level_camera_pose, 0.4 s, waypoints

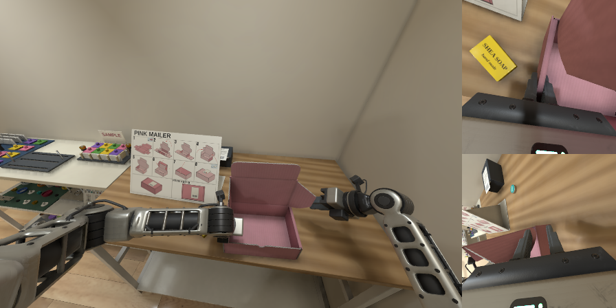R 274 447 339, -47 70 53, 80 59 -7, 30. L -15 529 297, 4 91 42, 100 -1 -9, 9. Base. Camera 573, 0 57 82, 100 0 0
R568612335453570553580559493030 L496632324504591542600499491009 B500500500

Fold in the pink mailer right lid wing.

R557610330484587547597522492030 L496633324503591542600500492000
